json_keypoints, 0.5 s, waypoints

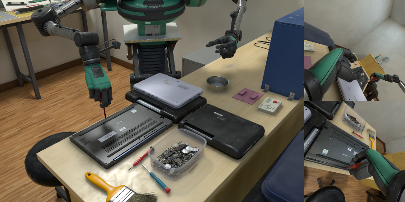R 532 -232 89, -11 -12 -99, 90 41 -15, 9, tips 16 32 124, 25 58 125, 7 56 125, -10 43 56, -22 42 51. L 363 211 207, 37 -93 -2, -93 -36 -3, 42, tips 15 -18 124, 23 -75 126, 6 -75 125, -10 -40 66, -21 -39 60. Base. Camera 1373 -137 584, -85 8 -51, 11 99 -2
{"right": {"points": [545.7, -217.8, 207.5, 518.8, -238.5, 91.4, 545.2, -226.3, 86.9], "thumb": [16.5, 32.4, 124.3], "index": [24.8, 57.9, 125.2], "middle": [6.5, 55.7, 124.9], "ring": [-9.8, 43.5, 55.8], "little": [-21.6, 42.3, 50.5]}, "left": {"points": [318.9, 322.9, 209.4, 334.0, 200.0, 205.9, 391.5, 222.5, 207.9], "thumb": [14.5, -18.1, 124.5], "index": [23.2, -74.8, 125.6], "middle": [5.9, -74.9, 125.4], "ring": [-10.2, -40.4, 66.1], "little": [-21.4, -38.8, 59.6]}, "base": [0.0, 0.0, 0.000]}

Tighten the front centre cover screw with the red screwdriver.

{"right": {"points": [551.0, -229.3, 205.1, 521.4, -232.1, 88.4, 541.5, -235.3, 85.2], "thumb": [18.3, 48.5, 119.2], "index": [22.3, 48.2, 121.7], "middle": [6.3, 52.7, 123.6], "ring": [-9.9, 43.6, 55.7], "little": [-21.2, 42.4, 50.5]}, "left": {"points": [319.4, 322.9, 209.2, 334.3, 200.0, 205.7, 392.1, 222.6, 207.7], "thumb": [14.6, -18.2, 124.5], "index": [23.2, -74.9, 125.5], "middle": [5.9, -75.0, 125.4], "ring": [-10.2, -40.5, 65.6], "little": [-21.1, -38.8, 59.6]}}
